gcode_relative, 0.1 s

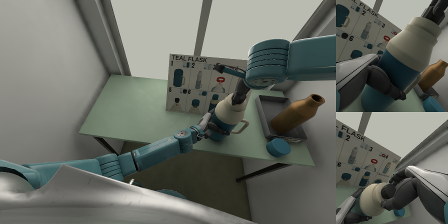R 498 -141 284, 0 0 -100, 90 -44 0, 54, tips 15 12 124, 24 81 125, 7 81 125. L 486 -148 110, 22 -93 -31, -97 -23 0, 96, tips 16 -2 126, 22 -117 114, 5 -115 122. Camera 133 18 643, 55 14 -83, 25 -97 0

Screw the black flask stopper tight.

T1 G91 G1 X0.0 Y0.0 Z0.0 A-0.1 B0.0 C10.8 S54.2
T2 G91 G1 X0.0 Y0.0 Z0.0 A0.0 B0.0 C0.0 S84.5
